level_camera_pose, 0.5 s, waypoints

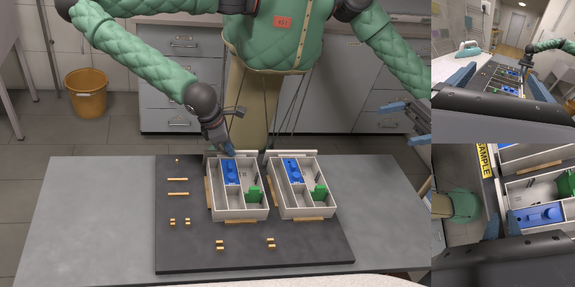R 126 739 787, 50 86 6, 12 0 -99, 20. L 514 532 702, -95 7 -30, -30 -1 95, 110. Camera 825, 7 67 74, 99 -11 0
R531685447550586506512500401020 L629633425405507470470499595110

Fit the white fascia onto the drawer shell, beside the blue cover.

R528671446551586506512500401060 L629633426405507470470499595110
